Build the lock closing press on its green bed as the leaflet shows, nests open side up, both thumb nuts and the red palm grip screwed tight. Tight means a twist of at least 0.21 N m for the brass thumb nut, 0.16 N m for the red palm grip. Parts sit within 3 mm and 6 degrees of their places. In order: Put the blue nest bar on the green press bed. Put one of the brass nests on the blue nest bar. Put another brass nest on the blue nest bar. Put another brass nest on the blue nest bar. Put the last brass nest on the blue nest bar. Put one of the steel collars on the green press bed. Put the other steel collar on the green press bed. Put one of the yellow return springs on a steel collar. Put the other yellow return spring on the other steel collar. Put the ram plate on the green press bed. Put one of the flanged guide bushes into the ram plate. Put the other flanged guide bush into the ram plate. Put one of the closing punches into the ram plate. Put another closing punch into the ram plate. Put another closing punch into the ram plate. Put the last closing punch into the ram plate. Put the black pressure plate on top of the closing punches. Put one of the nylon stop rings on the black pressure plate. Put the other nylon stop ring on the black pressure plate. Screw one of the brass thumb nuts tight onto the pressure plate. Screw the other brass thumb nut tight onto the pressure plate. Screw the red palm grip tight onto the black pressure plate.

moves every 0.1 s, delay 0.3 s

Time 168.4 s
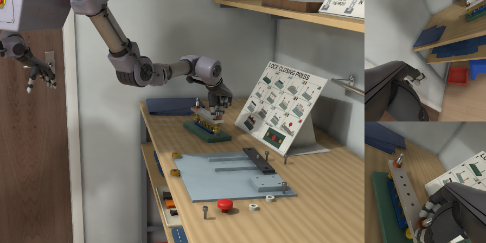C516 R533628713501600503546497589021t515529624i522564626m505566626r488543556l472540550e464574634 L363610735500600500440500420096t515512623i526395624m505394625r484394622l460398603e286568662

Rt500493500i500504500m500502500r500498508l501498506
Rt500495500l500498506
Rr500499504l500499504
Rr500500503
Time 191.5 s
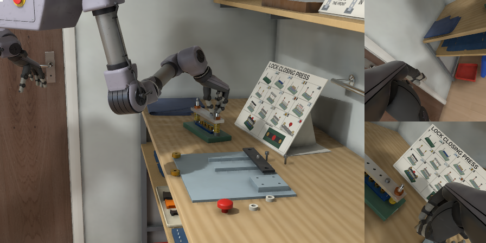C516 R529616688503600503584496555006t515537624i521558625m505557625r488543556l472541550e461589606 L353610738500600500452500413096t515512623i526395624m505394625r484394622l460398603e288569655

R495498554
R495504553
R495510550
R496517536
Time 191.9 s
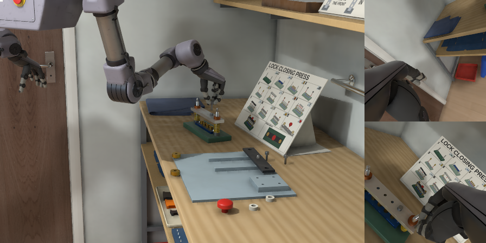C516 R527614711503600503584496554005t515537624i521558625m505557625r488543556l472541550e457586631 L353610738500600500452500413096t515512623i526395624m505394625r484394622l460398603e288569655

R497521522
R499515507
R500506501
R501501500
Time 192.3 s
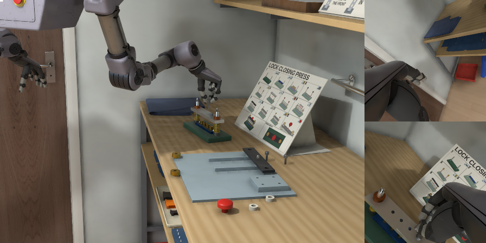C516 R525619730503600502584496554005t515537624i521558625m505557625r488543556l472541550e456580649 L353610738500600500452500413096t515512623i526395624m505394625r484394622l460398603e288569655

hold
hold
R501502498
R501503498500500499500
R500505498
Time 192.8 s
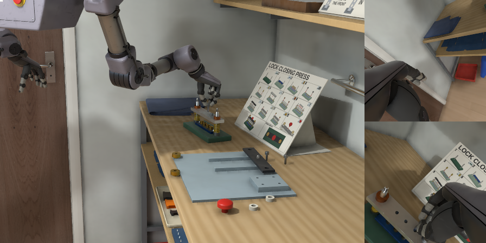C516 R525621731504600503584496554005t515537624i521558625m505557625r488543556l472541550e456579650 L353610738500600500452500413096t515512623i526395624m505394625r484394622l460398603e288568656

R499506499
R500506500
R500506500
R500506500
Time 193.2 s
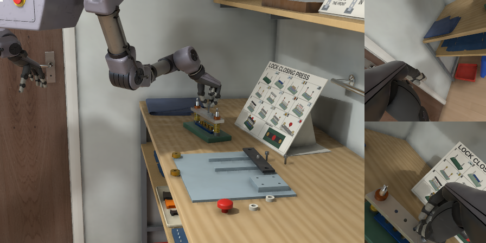C516 R526622730504600503584495554005t515537624i521558625m505557625r488543556l472541550e456579649 L353610738500600500452500413096t515512623i526395624m505394625r484394622l460398603e288568656

R500506500
R500506500
R500505500
R500505500
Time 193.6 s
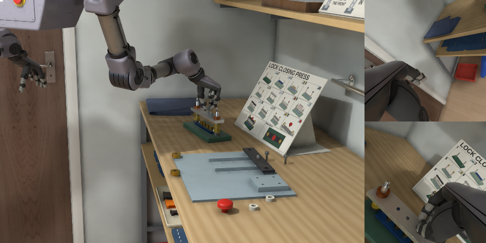C516 R525625730504600503584495554005t515537624i521558625m505557625r488543556l472541550e456579649 L353610738500600500452500413096t515512623i526395624m505394625r484394622l460398603e288568656

R500505500
hold
R500501500t500507498i500497499m500496498
Rt500501500i500499500m500499500
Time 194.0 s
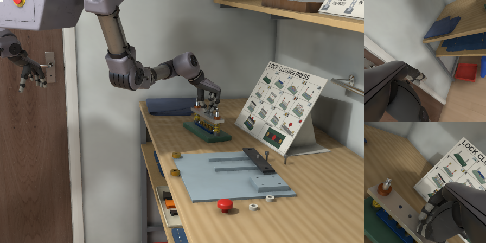C516 R525628730504600503584495554005t515537624i521558625m505557625r488543556l472541550e456579649 L353610738500600500452500413096t515512623i526395624m505394625r484394622l460398603e288568656

Rt500499500i500501500m500501500
hold
Rt500499500i500501500m500501500
Rt500499500i500501500m500501500
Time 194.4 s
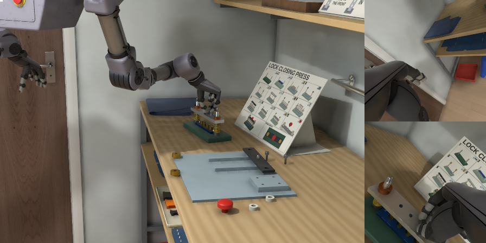C516 R525628730504600503584495554006t515537624i521559625m505557625r488543556l472541550e456579649 L353610738500600500452500413096t515512623i526395624m505394625r484394622l460398603e288568656

Rt500495500i500504500m500504500
Rt500492500i501506500m500507499r500498504l500498503
Rt500492500i500505500m500505499r500497506l501497505
Rt500493500i500501500m500502500r500497507l501498506
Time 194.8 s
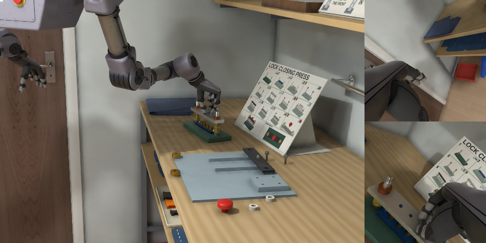C516 R525628730504600503584495554009t515536624i522560625m505559626r488543556l472541550e456579649 L353610738500600500452500413096t515512623i526395624m505394625r484394622l460398603e288568656

Rr500499506l500499505
Rt499500500r500500504l500500504
Rt500502500
Rr500500501
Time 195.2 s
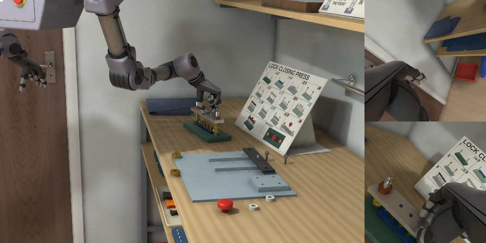C516 R525628730504600503584495554022t515528624i522566625m505565625r489540562l473538555e456579649 L353610738500600500452500413096t515512623i526395624m505394625r484394622l460398603e288568656

hold
hold
hold
R501500499
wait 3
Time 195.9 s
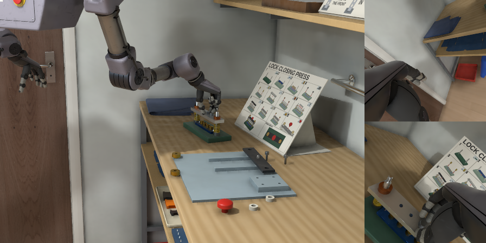C516 R525628730504600503584495554021t515529624i522564625m505564625r489540566l473538559e456579649 L353610738500600500452500413096t515512623i526395624m505394625r484394622l460398603e288568656

R500488500t500499500i500502500m500502500
R502475497i500501500m500501500
R510470487
R520473474
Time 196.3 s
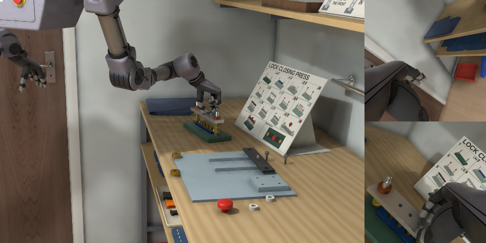C516 R526628730504600503584495554021t515529624i522564625m505564625r489540566l473538559e456580649 L353610738500600500452500413096t515512623i526395624m505394625r484394622l460398603e288568656

R528481463
R531491460t500501500
R532499458
R533503458
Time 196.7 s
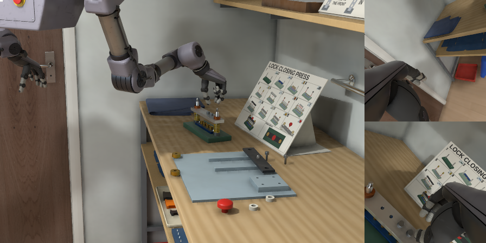C516 R531616722505600503584494554023t515528624i522565625m505565625r489540566l473538559e458581645 L353610738500600500451500413096t515512623i526395624m505394625r484394622l460398603e288568656

R533505458
R533506458
R532508458
R531510459500501501500
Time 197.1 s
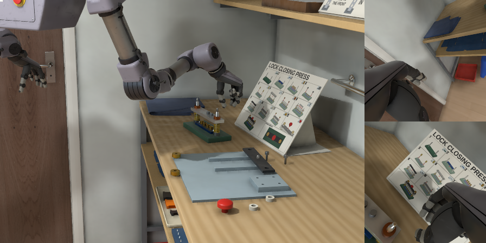C516 R543616706504600503584495554022t515528624i522565625m505565625r489540566l473538559e470584630 L353610738500600500451500413096t515512623i526395624m505394625r484394622l460398603e287568656

R532511458
R532512458
R532514458
R531514459
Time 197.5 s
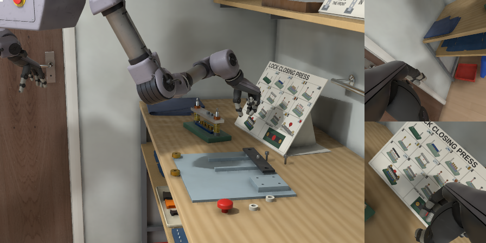C516 R558620686503600503584496553022t515529624i522565625m505565625r489540566l473538559e481581612 L353610738500600500451500413096t515512623i526395624m505394625r484394622l460398603e287568656

R531515459
R531517459
R530520461
R528521464
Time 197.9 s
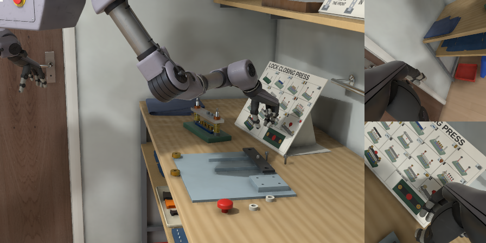C516 R570625671503600503584496553022t515529624i522565625m505565625r489540566l473538559e491575597 L353610738500600500451500413096t515512623i526395624m505394625r484394622l460398603e287568656

R522522471
R515520480
R507512491
R502504497
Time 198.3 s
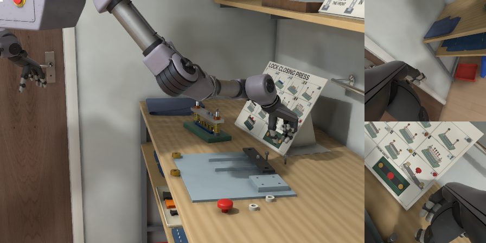C516 R584634652503600503584496553022t515529624i522565625m505565625r489540566l473538559e496569591 L353610738500600500451500413096t515512623i526395624m505394625r484394622l460398603e288568656

hold
hold
R500504501
R500508502499500500500
R500511502
